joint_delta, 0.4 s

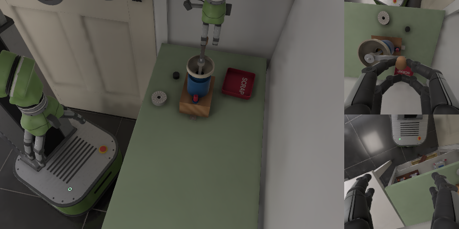R joints -17 -48 93 74 106 164 32, 374 -108 236, 0 0 -100, 0 100 0, 126, tips 18 -74 147, 18 74 147, -18 74 147, -18 -74 147. L joints 27 12 73 21 131 136 36, 537 424 235, 1 -3 -100, -40 92 -3, 15, tips 19 14 145, 18 -17 146, -18 -4 141, -18 5 141. Torso joints 744. Base. Camera 824 -256 918, -29 45 -84, 85 53 0

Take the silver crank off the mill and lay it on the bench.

L490509535478458533481485t500464476i500551461m500535472r500464472 B500500500
